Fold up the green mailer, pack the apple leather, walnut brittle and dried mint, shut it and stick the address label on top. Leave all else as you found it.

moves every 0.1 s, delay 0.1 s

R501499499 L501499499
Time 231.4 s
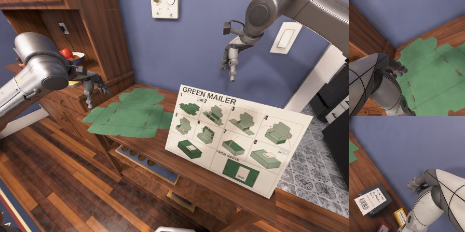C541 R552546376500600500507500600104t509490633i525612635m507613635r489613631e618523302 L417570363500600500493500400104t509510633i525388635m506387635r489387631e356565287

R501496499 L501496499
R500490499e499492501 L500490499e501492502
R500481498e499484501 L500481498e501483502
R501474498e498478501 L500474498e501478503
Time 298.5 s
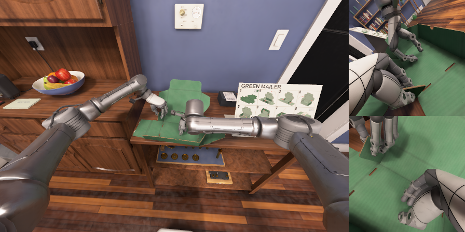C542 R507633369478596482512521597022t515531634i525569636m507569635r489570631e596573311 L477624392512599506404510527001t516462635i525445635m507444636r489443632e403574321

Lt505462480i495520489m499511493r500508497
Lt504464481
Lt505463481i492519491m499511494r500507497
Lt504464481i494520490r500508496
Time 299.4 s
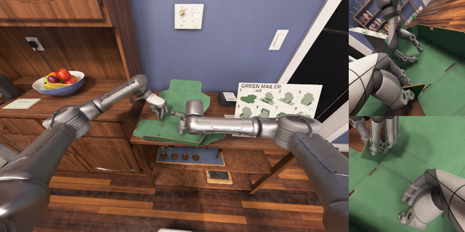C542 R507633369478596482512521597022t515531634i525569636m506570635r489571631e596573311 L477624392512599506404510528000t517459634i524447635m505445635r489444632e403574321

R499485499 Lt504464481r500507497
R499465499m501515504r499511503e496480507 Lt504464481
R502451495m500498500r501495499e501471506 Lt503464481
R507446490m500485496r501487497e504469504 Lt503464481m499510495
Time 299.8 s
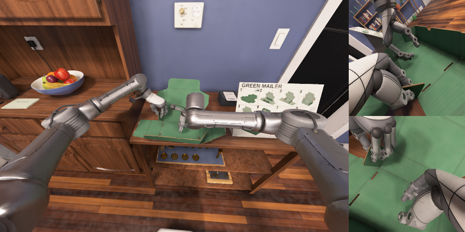C542 R506626367477595479512524596031t515531634i525569636m507587640r487585635e597568310 L477623391512599505404510527000t517459634i525447635m506445634r489445631e402573319

R517452485501500502500m500484496r501487497 Lt503464481
R528462481502502504500m500489496 Lt503464481i494522488
R536472477504504508500t499496500i500505500m500500498r501502499 Lt503464481
R538478475506505512500t499492500i500509500m500507499r500507500 Lt503464481
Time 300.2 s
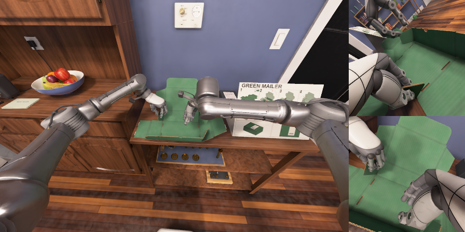C542 R514604361472595483513521597022t515531634i525569636m507571636r488571632e606557307 L476623392512599505404510527000t517460634i525447635m505446635r488446631e402574319

R539483475508506514500t498489500i500511500m500511500r500511500 Lt503463481
R542489477508507515500t498489500i500512500m500511500r500511500 Lt503463481
R544496480508507516500t499492500m500508500r500508500 Lt503463481
R546502482508507516500t499495500e541517442 Lt503463481
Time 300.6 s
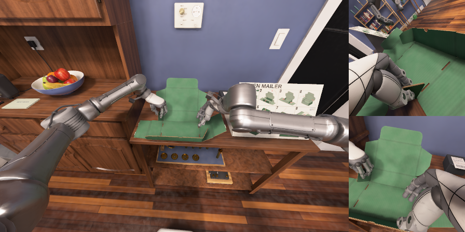C542 R527598354455589495518514597044t514521634i525581636m507581635r488582632e627559290 L476623392512599506404510527000t517460634i525447635m505446634r488446631e402574319

R547506483509508516500e536516439 Lt503463481
R547508483509508516500e530512439 Lt502463481
R547510483509508516500e524513439 Lt502463481
R546510483509508516500e517517441 Lt502463481i494522488
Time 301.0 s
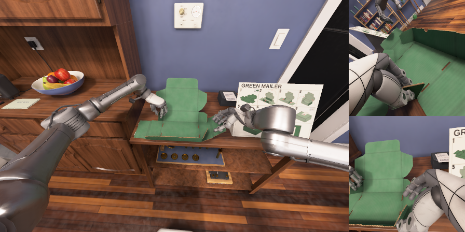C542 R547598347435575514527506596053t513516634i525585636m507585635r488586632e644563262 L476623392512599506404510527000t517460634i525447635m505446634r488446631e402574320

R542518484509507516500 Lt502463481
R535530484509507516500 Lt502463481m501509495
R525543485507506512500 Lt502463481i494523488r500504498
R513551487504504507500 Lt502463481m500508496
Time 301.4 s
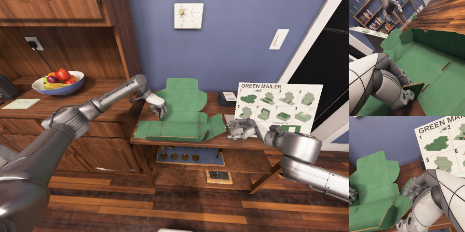C542 R561604343424559527534501594053t513516634i525585636m507586635r488586632e649572234 L476624392512599506404510527000t517460634i524447635m506446634r489447631e402574320

R493547493 Lt502463481m498507497
R471534500 Lt502463481i494523487
R459513505499499499500e481532542 Lt502463481m499507496
R460492506499497497500e490506553 Lt502463481m499508495
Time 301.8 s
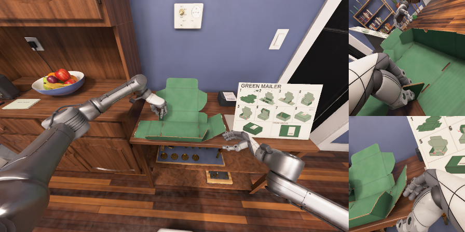C542 R559621341421553532537500593053t513516634i525585636m507586635r488586632e642595226 L476624392511599506404509527000t517460634i525447635m506446635r488447630e402574320

R465482505499497496500 Lt501463481
R468484504 Lt501463481
R471491503499498498500 Lt501463481r501503499
R477495503499496497500 Lt501463481
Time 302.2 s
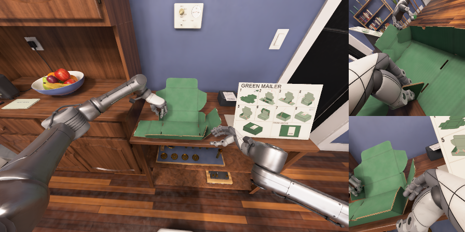C542 R545616344422556529535500594053t513516634i525585636m507586635r488586632e639598241 L477624392511599506404510527000t517460634i524447635m505446634r488447630e402574320

R479497503499496497500 Lt501463481
R477498504 Lt501463481i494524487
R479498504 Lt501463481
R488500502 Lt501463481
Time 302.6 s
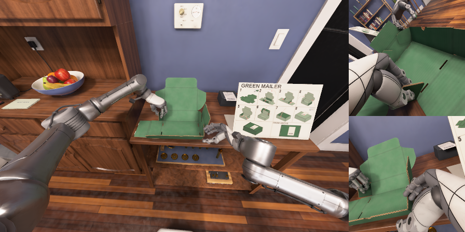C542 R534614346423559525531500595053t513516634i525585636m506585635r488586632e635599251 L476624392511599506404509527000t517460634i525446635m505447634r489447630e402574320

Rm500501501 Lt501463481m500507496
Rm500502501 Lt501463481
Ri500501500 Lt500463481
R509501498e505488507 Lt500463481
R527498497e517475495 Lt500463481
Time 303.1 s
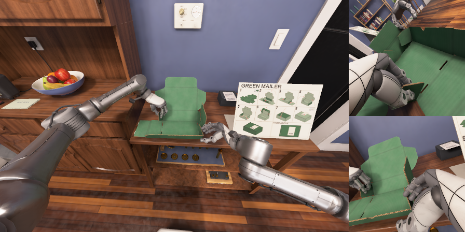C542 R533614346423559525531500595053t513516634i525585636m506585635r488586632e633601253 L476624392511599506404509527000t517460634i525446635m505447634r489448630e402574320

R542499497m500502500 Lt500463481
R546505496 Lt500463481
R545515497 Lt500463481m500507497
R542525497m500499500 Lt500463481
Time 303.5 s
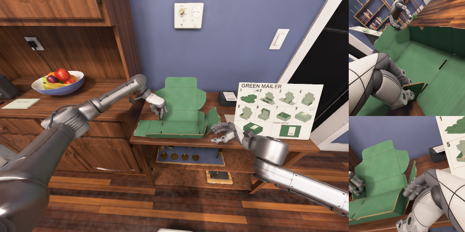C542 R545613346423559525531500595054t513516634i525586636m506587636r488586632e642590243 L476623392512599506404510527000t517460634i525447635m505447634r489447630e402574320

R533526509500502502500 Lt500463481
R517518528502505505500 Lt500463481i494525486
R504509533502506506500 Lt500463481
R498504519 Lt500463481r500502499
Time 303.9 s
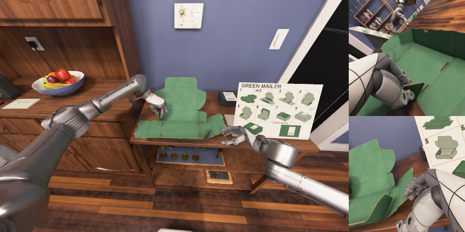C542 R560622351422556527533500594054t513516634i525586636m506586635r488586632e643591237 L476623392511599506404509527000t517460634i525446635m506447634r489447630e402574320

R498501504501502501500 Lt499464481i494525486
Lt499464481
Lt499464481
Lt499463481
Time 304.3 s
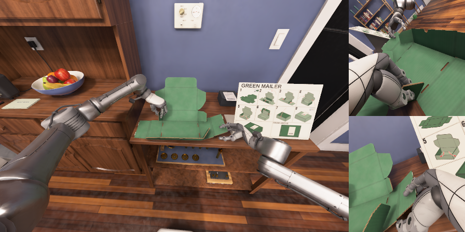C542 R560622356421553531536500593054t513516634i525586636m506586635r488586632e640596239 L476623392512599506404510527000t517460634i524447635m506447635r489447630e402574320

R500500497 Lt499463481
R503498492 Lt499463481r500501500
R506497486 Lt499464481
R510495480e507486499 Lt499464481
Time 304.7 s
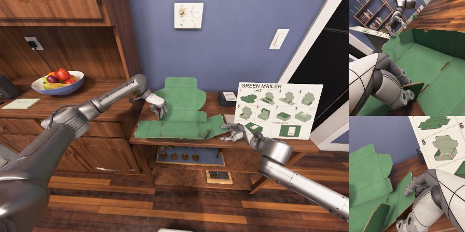C542 R561621354421553531537500593054t513516634i525586636m506586635r488586632e641595238 L476623392512599506404510527000t517460634i525447635m506447635r489447631e402574320

R512495475e509484494 Lt499464481r500502499
R513498471e507488489 Lt499464481m500506496
R509506472e502498489 Lt499464481
R504518482e495511497 Lt498464481
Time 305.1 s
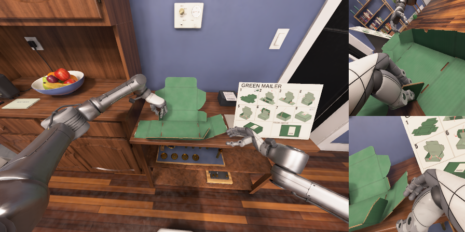C542 R566620344421553531537500593054t513516634i525586636m506586635r488586632e645589228 L476623392512599506404510527000t517460634i525447635m506447634r489447631e402574320

R500525492 Lt498464481m500506497
R498519497 Lt498464481
Lt498464481
R499501498 Lt498464481i493526485
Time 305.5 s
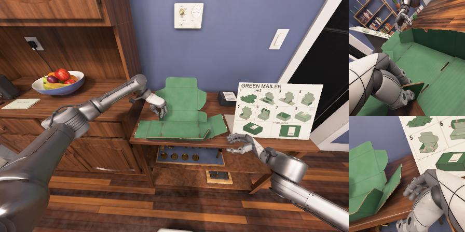C542 R566627341421553531537500593054t513516634i525586636m506586635r488586632e642594222 L476624392512599506404510527000t517460633i525447635m506446634r489447631e402574320

Lt498464481
Lt498464481
Lt498464481
R499500498 Lt498464481
R500500498 Lt498464481
Lt498464481
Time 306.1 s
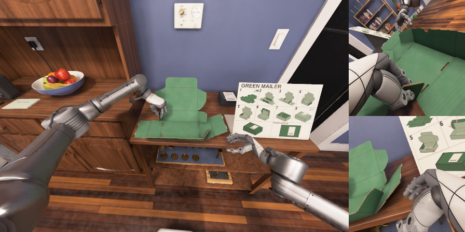C542 R567627341421553531537500593054t513516634i525586636m506586635r488586632e642594222 L476624392512599506404510527000t517460633i525447635m506446634r489447631e402574320

Lt498464481
Lt497464481
Lt497464481
R495502504500503500500 Lt497464481
R491504511500507501500 Lt497464481m500505497
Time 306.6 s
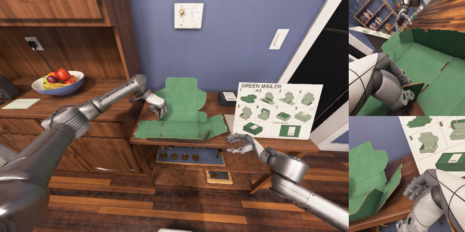C542 R567627341421553531537500593054t513516634i525586636m506586635r488586632e643594222 L476624392512599506404510527000t517460633i525447635m506446634r489447631e402574320

R487505516501509502500 Lt497464481m500505498
R487505518501510502500 Lt497464481
R487503518501511501500 Lt497464481
R488502518501511501500 Lt497464482
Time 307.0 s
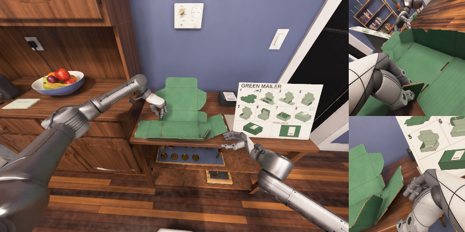C542 R562628349425551542549500587054t513516634i525586636m506586635r488586632e635606226 L476624392512599506404510527000t517460633i525447635m506446634r489447631e402574320

R485492513 Lt497464482
R481478506500499499500e499494539 Lt497464482
R479472501499493498500e511477542 Lt497464482i493526485
R479476500498489497500e513471543 Lt497464482
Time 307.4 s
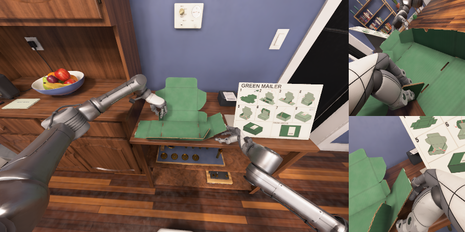C542 R556622354427551546553500585054t513516634i525586636m506586635r488586632e629613234 L477624392512599506404510527000t517460633i525447635m506446635r489447631e402574320

R478483500498487497500e511470542 Lt497464482
R478487500499487497500 Lt496464482
R480491500499486497500 Lt496464482
R480494501499486496500 Lt496464482
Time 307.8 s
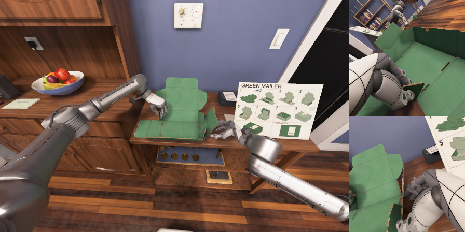C542 R548616354423554533540500592054t513516634i524586636m506586635r488586632e635602245 L476623392512599506404510527000t517460633i525447635m506446635r489447631e402574320

R481496501499488496500 Lt496464482m500505498
R480497501499490497500i501499500 Lt496464482
R485499499499494498500 Lt496464482
Lt496464482m500504498
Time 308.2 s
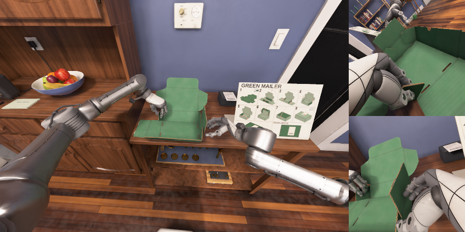C542 R539614355421558518522500598053t513516634i525585636m506586635r488586632e637593254 L476623392512599506404510527000t517460633i525447635m507446635r489446631e402574320

R498501498500499500500 Lt496464482
Ri500501500 Lt496464482
Lt496464482
Lt496464482
Ri500502500 Lt496464482
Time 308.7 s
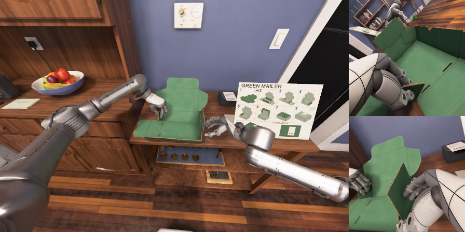C542 R538613355421559517521500598053t513516634i525585635m506586635r488586632e637592256 L476623392512599506404510527000t517460633i525447635m507446635r489446631e402574320

Lt496464482
R498502499 Lt496464482
Lt496464482
Lt496464482
Lt495464482
Lt495464482
R499502498t500498500i501503500m500502500r500503500 Lt495464482
R498503496503499500500 Lt495464482
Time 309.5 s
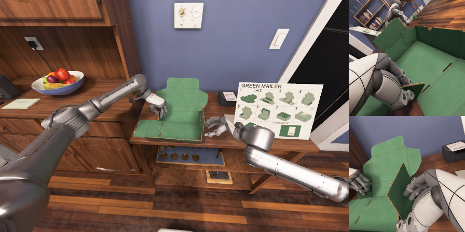C542 R538614355421559517521500598054t513516634i525586635m506586635r488586632e637593256 L476623392512599506404510527000t517460633i525447635m507446635r489446631e402574320

R498504495506498500500i501503500m500502500 Lt495464482
R498505495507497500500t499497500i500505500m500503500r500503500 Lt495464482
R498505496507497500500t500498500i500504500m500502500r500502500 Lt495464482i493526485
R498505495507498501500t499495500i500507500m500505500r500504500 Lt495464482
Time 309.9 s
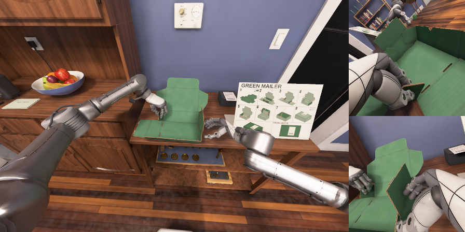C542 R538615354420557519518492598060t512513634i525590635m506589635r488590632e636596253 L476623392512599506404510527000t517460633i525447635m507446635r489446631e402574320

R498506495507498501500t500498500i500503500m500502500r500501500 Lt495464482
R498506495507498500500t499495500i500505500m500505500r500504500 Lt495464482
R498506496507497500500t500498500i500502500m500502500r500502500 Lt495464482
R498506495506497501500t499495500i500506499m500505500r500506500 Lt495464482
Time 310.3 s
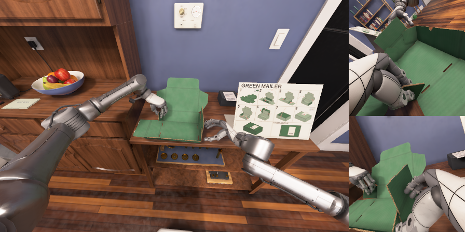C542 R537616352420555523515483597069t512509634i525596635m506593635r488593632e634602248 L476623392512599506404510527000t517460633i525447635m507446635r489446631e402574320

R499506496506498501500t500498500i500503500m500502500r500503500 Lt495464482
R499507496507498501500t499495500i500506500m500505500r500505500 Lt495464482
R498507496507498500500t500498500i500503500m500502500r500502500 Lt495464482
R498506496507497500500t499495500i500505500m500505500r500505500 Lt495464482
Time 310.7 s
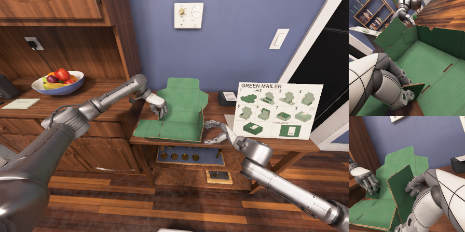C542 R537619351418552525512473596078t511505634i525601635m506598635r488598632e631608243 L476623392512599506404510527000t517460633i525447635m507446635r489446631e402574320

R498506496506497501500i500502500m500503500r500503500 Lt495464482
R498507496507498501500t499494500i500505500m500506500r500506500 Lt495464482
R497507496506500501500i500505500 Lt495464482
R494505496504506502500 Lt495464482
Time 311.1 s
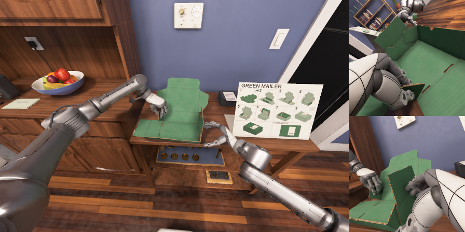C542 R537621350417549528510464593089t510499634i525606635m506603636r488604632e628613239 L476623392512599506404510527000t517460633i525447635m507446635r489446631e402574320

R491503496502513504500t500498500m500502500 Lt495464482
R489502496501516505500i500499500e448546490 Lt494465482
R488502497501517505500e443543492 Lt494465482
R488502499501517506500i501498500e438539493 Lt494465482
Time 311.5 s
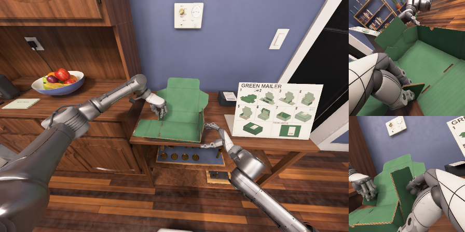C542 R535621350421543543528463588094t510496634i524608635m506605636r488605632e614628231 L477623392512599506404510527000t517460633i525447635m507446635r489446631e402574320

R490502499501515505500t500501500i501497500m500498500r500499500 Lt494464482m499503499
R494501500501509503500i500498501m500500499r500498500 Lt494464482
R497500501502504501500t500510501i500494501m500497500r500496500 Lt494464482m500504498
R499500502502502501500t501525501i499486502m500493500 Lt494464482m500505498
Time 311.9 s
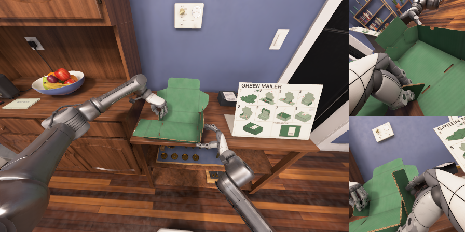C542 R532621351427539557544464582092t510497634i525606635m506604635r488604632e594640223 L477623392512599506404510527000t517460633i525447635m506446635r489446631e402574320

R499500501502501501500t501526500i500485501m500492500r500497500 Lt494464482
R499500501502501501500t501537496i499479501m500489500 L500502494501500502500t494464482m499503499
R499500501503501500500t500527496 L501503491503500503500t494464482e514499506
R499500501504500501500t501524493i500477496m500484498r500498500 L500504489509500502500t494464482m500503498
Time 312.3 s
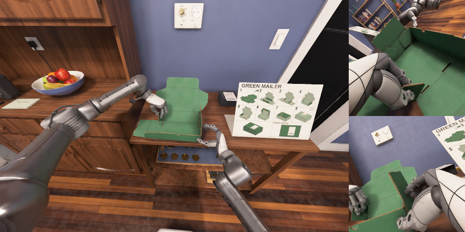C542 R532620352428536560547461579052t514525635i523592637m506594635r488601632e589642223 L477624391510599507404508527000t517460633i525447635m507446635r489447631e402574320

R498501501504500501500t500515494i501483497m500487498r500497500 L500505488515499500500t494464482m500504498
R498501501504500501500t498501498i501490498m500495500r500496500 L500506486518498499500t494464482i493527484r500501500
R497501502504501500500t497490501i501497499m500500501r500488500 L500507486519498499500t494464482m500502499
R498501502504501500500t497481502i501504500m500506501r500490500 L500507487519499499500t494464482r500503499
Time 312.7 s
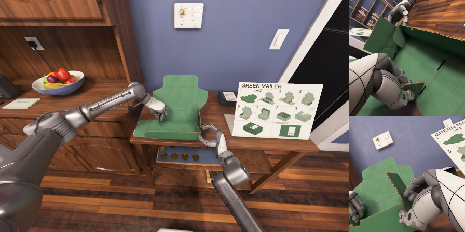C542 R532620353428532562548458577032t516534632i524583635m506581634r488598632e584644221 L477625388509596525403503526000t517460633i525447635m507447634r489448630e392576314

R498501502505500501500t497485502i501502500m500501500r500489500 L501508488518499499500t494464482r500504498
R498502502506499502500t498487501i501506501m500503501r500498500 L501509488518499499500t494464482
R498502502507499501500t499496501m500501501r500499500 L501510488518499499500t494465482
R498502502508500501500t499496500i501507500m500504500r500504500 L501511488519499498500t494464482
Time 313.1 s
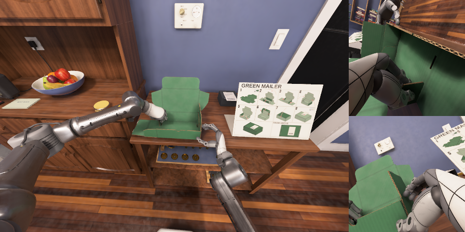C542 R532620354429526565550454573052t513516634i524584635m506585635r488586632e577646220 L477627385510586549403497524000t517460633i524447635m507447635r489449630e383582306

R499501502507500501500m500503500 L502510489517499498500t494464482r500502499
Ri501504500 L501507492510499499500t494464482
R500501499 Lt494464482
Rt500501500 Lt494464482m499501499
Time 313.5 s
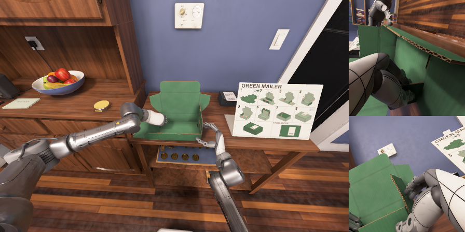C542 R532620355428520567550448569062t512512634i525592635m506589635r488589632e570647219 L477629383510573567402495520000t517460633i524447635m507447634r489449630e380591297

Ri500499500 Lt494464482
R499500499501499498500i500498500 Lt494464482m500502499
R497499501501496492500i500497500 Lt494465482m500503499
R495498502501494487500 Lt494465482
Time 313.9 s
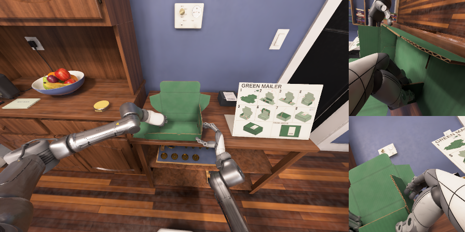C542 R532620355428521566548447569062t512512634i525592635m506589635r488589632e570647219 L477629383510573567402495521000t517460633i524447635m507446634r489449630e379592297

R494497503501493484500i500497500 Lt494464482m500502499
R493497503500493483500 Lt494464482
R492496504500492482500i501496501 Lt494464482m500501500
R492497504500493482500t500503500i501498501m500499500r500498500 L502502497t494464482m500500501
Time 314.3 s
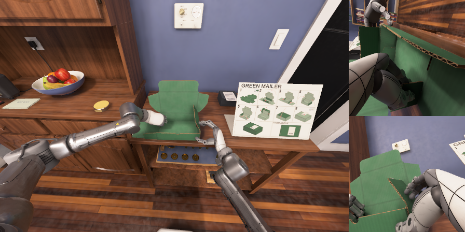C542 R530619356429534561532439572063t512511634i524592635m506589635r488589632e587643226 L476629383510573567402495520000t517461634i524447635m507447634r489451629e379592297

R492498502499495483500t501509500i500496500m500497500r500495500 Lt494464482
R493500500498498483500t501510500e537471542 Lt494464482
R493500500498500483500t501510500e533470543 Lt497465483i494525486m499508494
R493501500498500483500t500508500 Lt496464483
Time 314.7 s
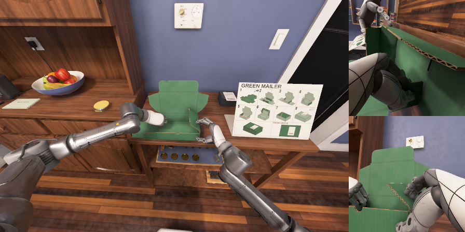C542 R528619357437553557511434574061t512512634i524589635m506589635r488585632e605633238 L476629383510573568402495520000t517461634i524447635m507447635r489451629e379592297

R492501499497500483500t500507500i501498500m501497500 Lt495464483i494526485m499506496
R492500499497500483500t500506499 Lt495464482m498504497
R492500500497500483500t499505499m501496499 Lt495464482
R492501500497500483500t499505499i500498500 Lt495464482i494526485
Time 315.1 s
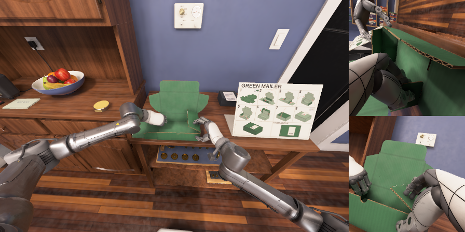C542 R526619357452568556497435576058t513514634i525588635m506588635r488585632e616622250 L476629383510573568402495520000t517461634i524447635m506448633r489451629e379592297

R493502500496499484500t499505500 Lt495464483
R494503500494499484500t499507500i500497500m500496500r500497500 Lt495464483
R495503500493499484500t499507500i500497500e502467544 Lt495464483
R494504500494498483500t499507500i500497500m500496501 Lt495464482m500504498
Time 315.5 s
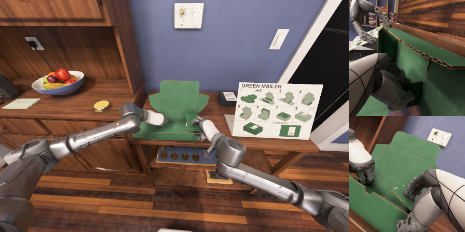C542 R525619357469580551483442580054t513516634i525586635m506586634r488583632e620612263 L477629383510573568402495520000t517461634i524447635m506448633r489451629e379592297

R494504500494498483500 Lt495464482r500502499
R493505500493499484500t500505499m500498500 Lt495464482
R493505500493499484500t500502499i500501500 Lt495464483
R493505500494498485500t500503499i500499500m501496500r500498500 Lt495464482
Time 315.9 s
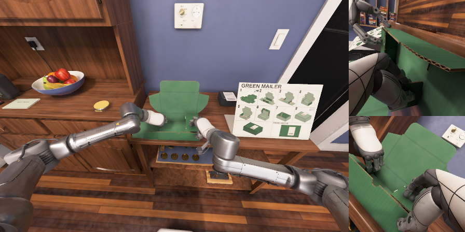C542 R524620358485588546472452583049t513519634i525584635m506585635r488582632e619602276 L477629383510573568402495520000t517461634i524447635m506448633r489451629e379592297

R496504499496499490500t500502500r500496500 Lt495464482
Rt500501500i500499500m501497501 Lt495464482m500503498
Lt495464483
Ri500501500 Lt495464483
